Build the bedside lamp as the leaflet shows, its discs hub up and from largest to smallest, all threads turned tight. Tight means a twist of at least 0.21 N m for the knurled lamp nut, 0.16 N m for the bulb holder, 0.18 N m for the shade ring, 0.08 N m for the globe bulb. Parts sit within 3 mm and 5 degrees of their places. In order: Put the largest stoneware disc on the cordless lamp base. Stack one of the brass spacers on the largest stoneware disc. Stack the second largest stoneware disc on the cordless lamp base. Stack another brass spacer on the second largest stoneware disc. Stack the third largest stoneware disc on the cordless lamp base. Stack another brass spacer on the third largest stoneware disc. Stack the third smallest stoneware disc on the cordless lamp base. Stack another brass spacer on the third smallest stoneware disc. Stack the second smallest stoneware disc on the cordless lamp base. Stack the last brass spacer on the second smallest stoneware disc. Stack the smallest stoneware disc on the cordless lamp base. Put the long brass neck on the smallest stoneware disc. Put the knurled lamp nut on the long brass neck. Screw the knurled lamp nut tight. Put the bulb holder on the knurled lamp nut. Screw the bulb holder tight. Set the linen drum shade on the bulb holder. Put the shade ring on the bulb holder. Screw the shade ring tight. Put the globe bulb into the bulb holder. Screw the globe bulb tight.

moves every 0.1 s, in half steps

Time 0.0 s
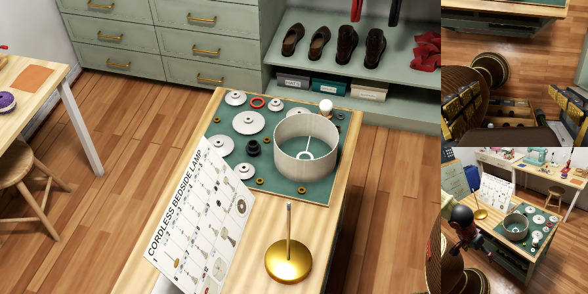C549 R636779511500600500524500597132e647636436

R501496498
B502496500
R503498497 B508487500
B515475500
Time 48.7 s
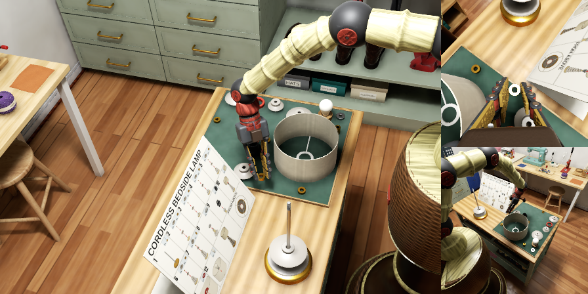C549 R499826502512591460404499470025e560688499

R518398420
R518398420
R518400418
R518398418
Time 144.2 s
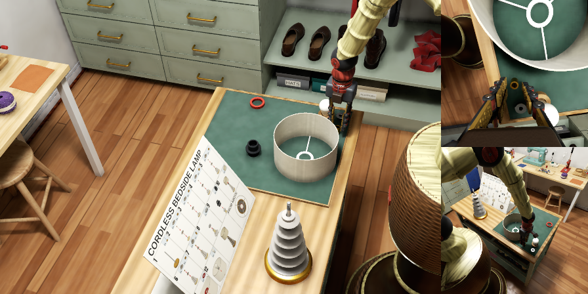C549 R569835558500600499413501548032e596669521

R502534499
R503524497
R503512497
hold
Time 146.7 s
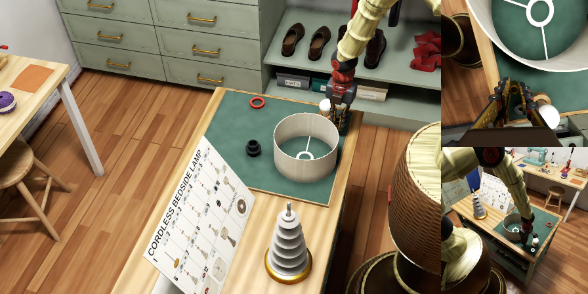C549 R569832558500600500413500548018e596668520

R496376484
R489374470
R478382451
R471394432
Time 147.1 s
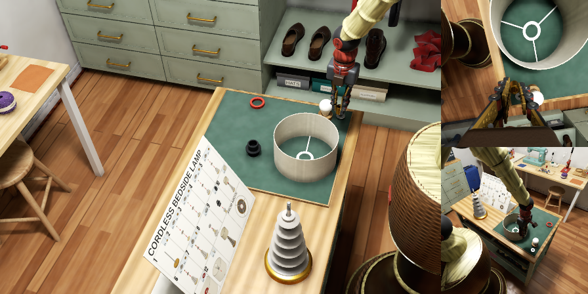C549 R566808552500600501413499549018e605652504

R462410413
R456426401
R453440390
R452448387
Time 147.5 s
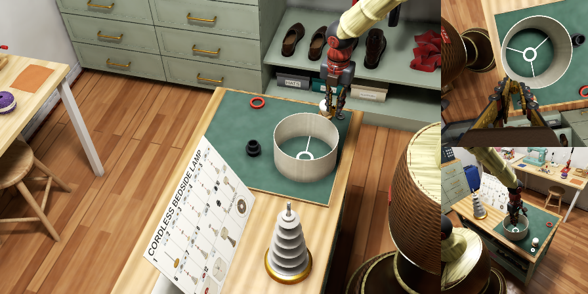C549 R559793536500600501413500549018e610644488

R451452385
R450454387
R452454385
R452454387
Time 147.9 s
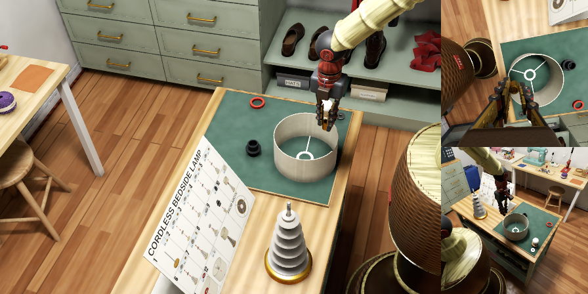C549 R547783510500600502413500549018e614640477

R452452387
R450452387
R450452387
R450452387
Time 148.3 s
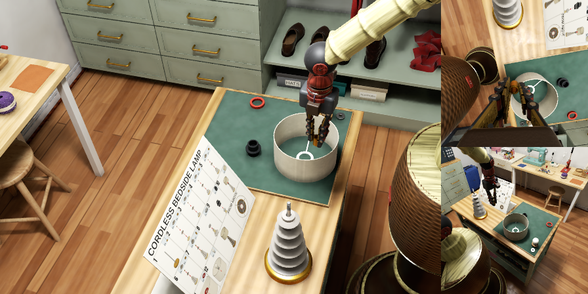C549 R536774487500600502413499549018e616638470

R451452389
R451452389
R451454389
R451454391
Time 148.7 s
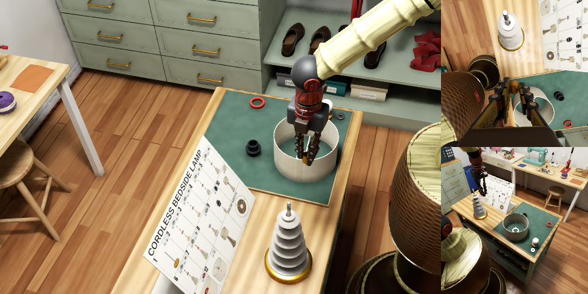C549 R525764464500600501413499549018e613637466

R458462404
R466472420
R478484444
R487490465
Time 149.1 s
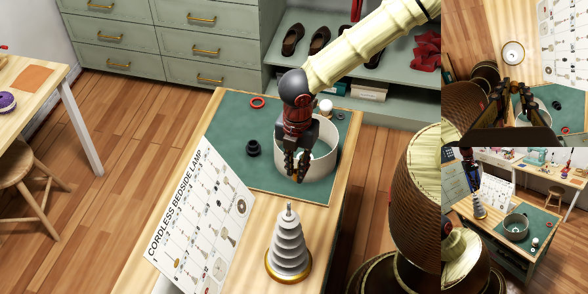C549 R517759447500600501413500549018e608637462

R496494484
hold
hold
R501498502
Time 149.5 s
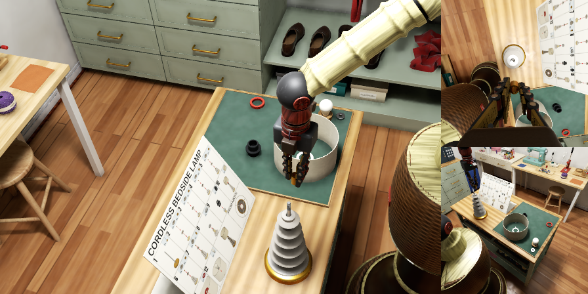C549 R516759445500600500413500549018e607638461

hold
hold
R503496503
R505496505
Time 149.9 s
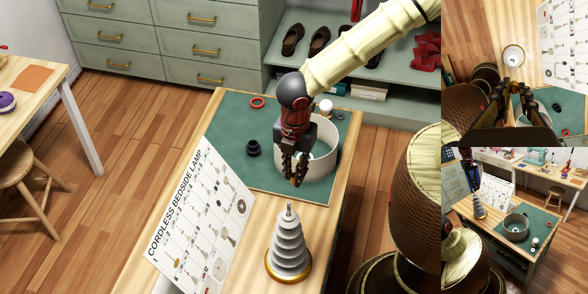C549 R516759445500600500413500549018e607638461

Re496512501
hold
hold
hold
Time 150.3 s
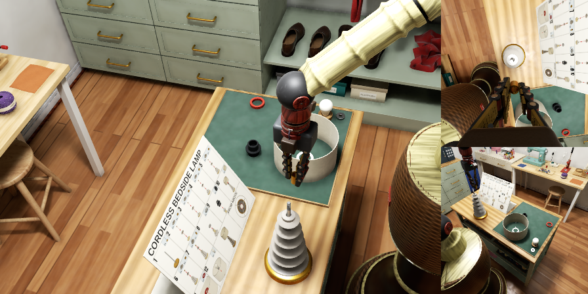C549 R516759446500600500413500549018e608638462

R494498484
R486500467
R481502449
R480508445
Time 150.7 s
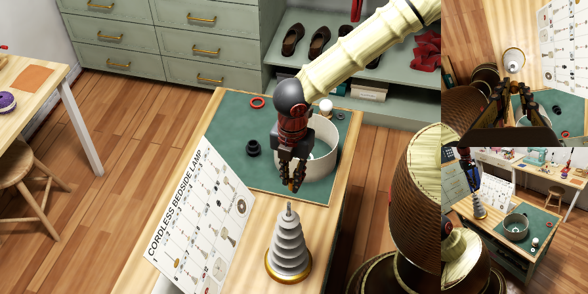C549 R513760440500600500413500549018e604639459

R486516461
R496528484
R502534501
R505538505
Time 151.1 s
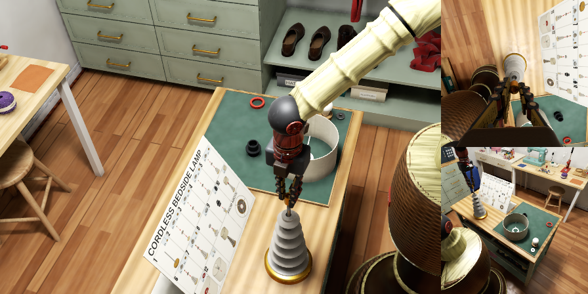C549 R511765434500600500413500549018e599641457

R503550503
R501562502
R501552502
R501530502
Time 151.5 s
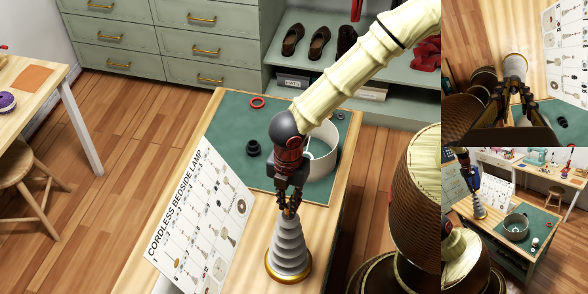C549 R511776434500600500413500549018e594645456

R503508503
R503498503500500500513
hold
R501498502
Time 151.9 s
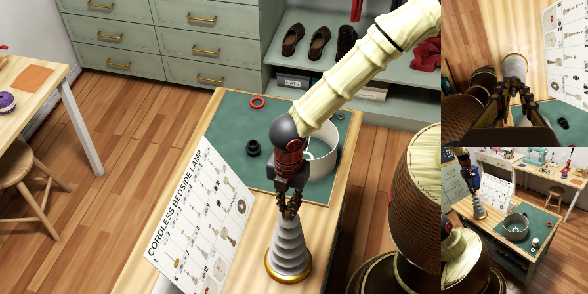C549 R511778434500600500413500549018e593645455

hold
hold
hold
hold
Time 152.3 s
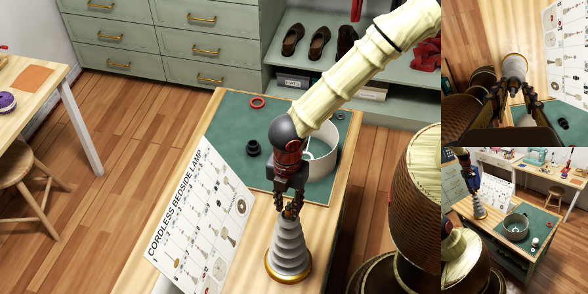C549 R511779434500600500413500549031e593645455

hold
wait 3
R504496501
hold
hold
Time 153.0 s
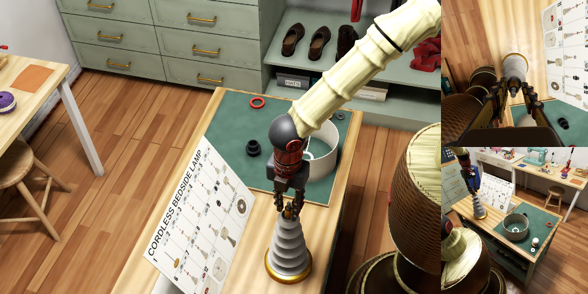C549 R511778434500600500413500549031e593645455

hold
R510490515
R520482532
R535478561499502502500
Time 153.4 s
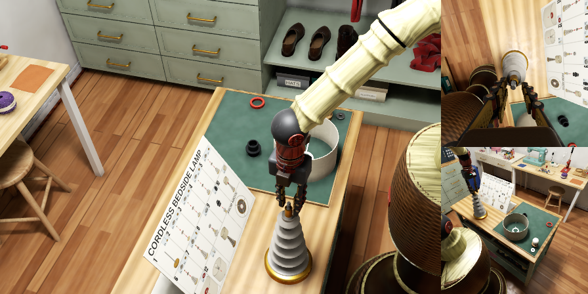C549 R514777438500600500413500549031e595644457

R547480587500506500500
R554494606500514500500
R556510613500520500512
R557524617501522498500
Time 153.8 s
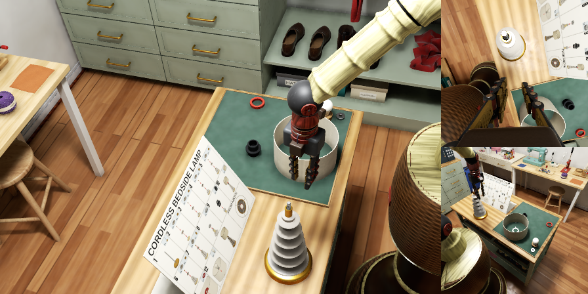C549 R525777460499600499418500557031e606641464

R557528619502524499500
R557528619502524499500
R557526619502524501500
R559528620502524499500
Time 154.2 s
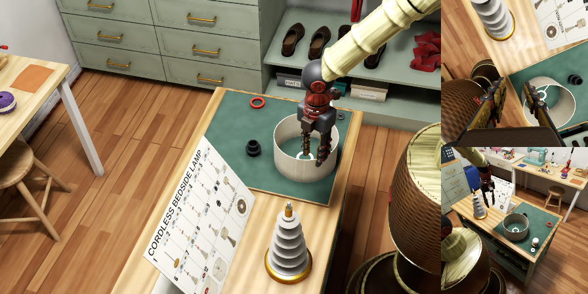C549 R536783484500600498429501570042e611640470

R559528620502524499500
R559528620502524499500
R559528620504524499500
R559528620504524499500
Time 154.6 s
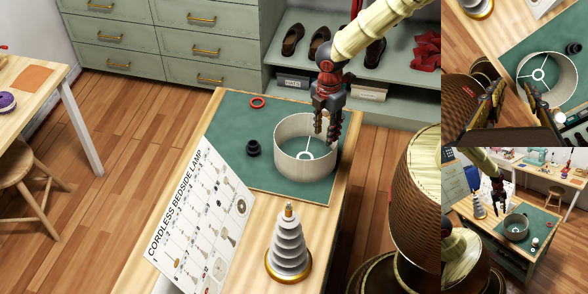C549 R548789508500600499442501581043e612641477

R557528619502524499500
R557526619502526499500
R557528619502526499500
R559528620504524499500
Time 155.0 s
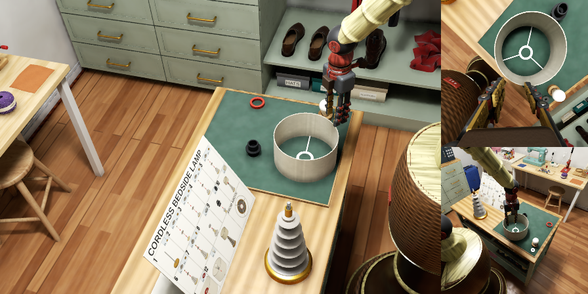C549 R560795532500600498457501590043e610644487

R559528620504524499500
R557528619502524499500
R555532619502524499500
R549546615502524499500
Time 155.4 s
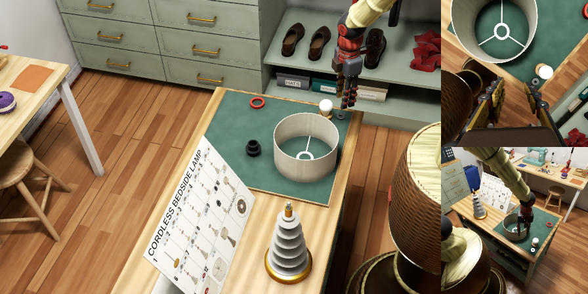C549 R571802557499600498473501596043e609649502

R541564607504524499500
R528586588504524499500
R515602568503522497500
R502602544502518499500
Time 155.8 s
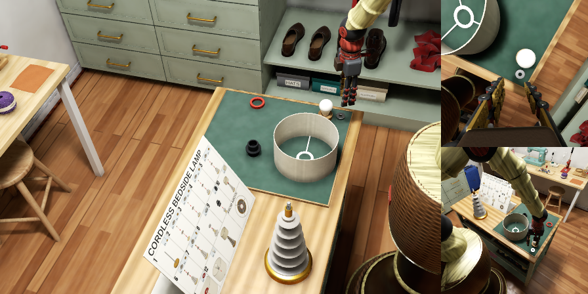C549 R576820574500600498489502599043e605661521

R493590525504512499500
R493562511504508501500
R496538501
R498514501502502501500
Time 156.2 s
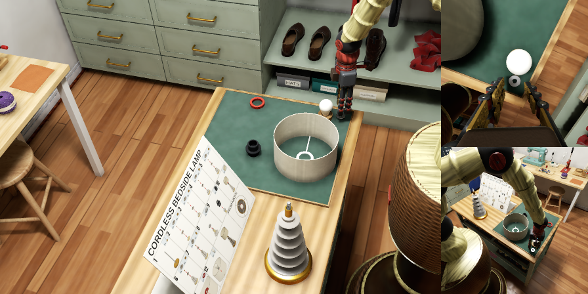C549 R575832576500600499493501600043e601672530

R501504498
hold
hold
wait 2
R499496496
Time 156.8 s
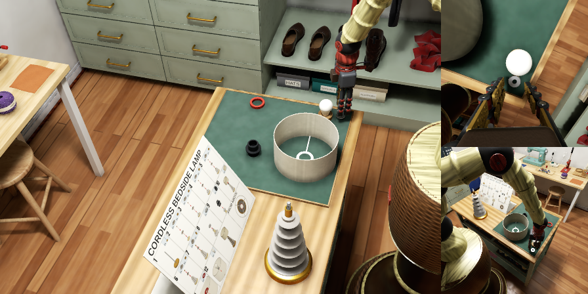C549 R575833576500600500494500600043e601672530

hold
hold
R501498496
hold
hold
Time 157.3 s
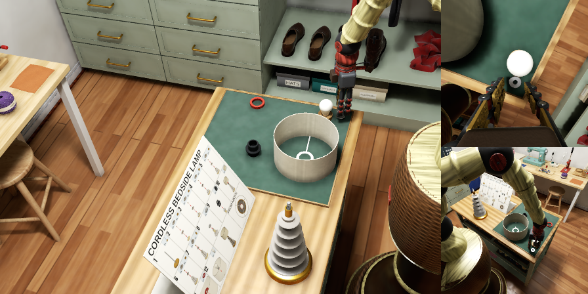C549 R575833576500600500494500600043e600672530

R502506499
R502518501
R504530501
R502536501
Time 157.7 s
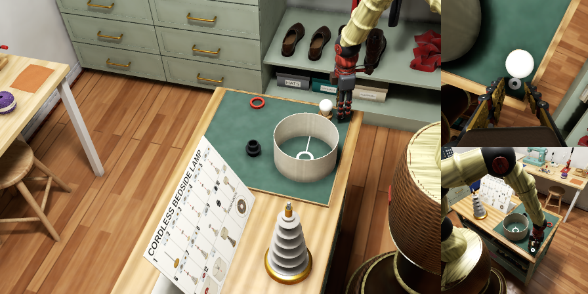C549 R575836576500600499494501600043e600675532

R502532499
R503522497
R502508499
hold
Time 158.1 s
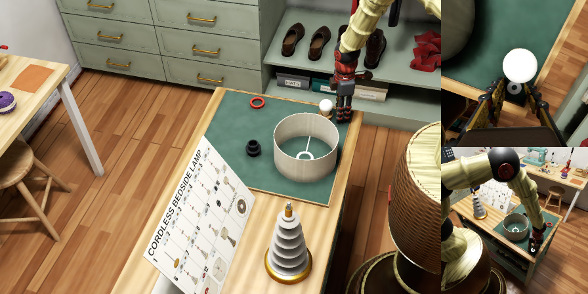C549 R575842576500600499494501600043e598679535

hold
R501496498500500500468
hold
hold
hold
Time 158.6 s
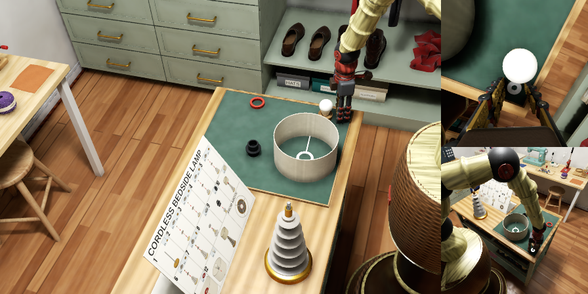C549 R575842576500600499494501600042e598679535

hold
hold
hold
hold
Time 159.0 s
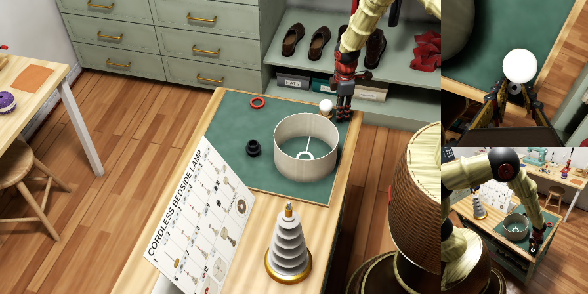C549 R575842576500600499494501600030e598679535

hold
hold
hold
hold
R505480497502498501500
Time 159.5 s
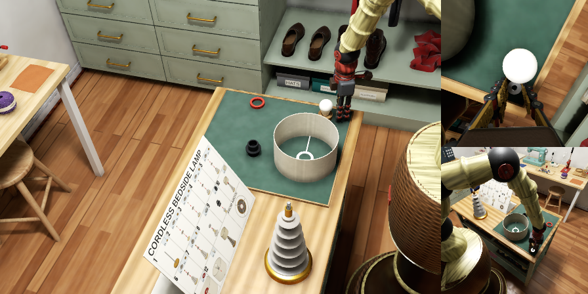C549 R575842576500600499494501600029e598679535

R510456494502494501500
R513420489500488500500
R514394479500482500500
R505382458500470500500
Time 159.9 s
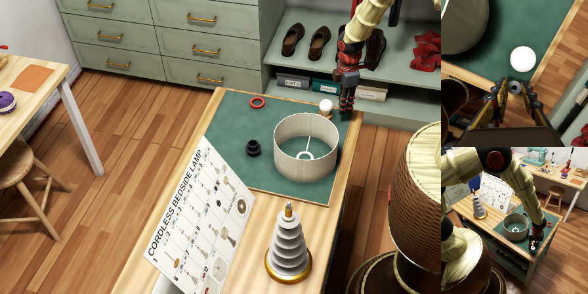C549 R577829575500600501486499599029e603668527

R492390431498460499500
R471410407498452499500
R455432390498446499500
R449446382498444499500
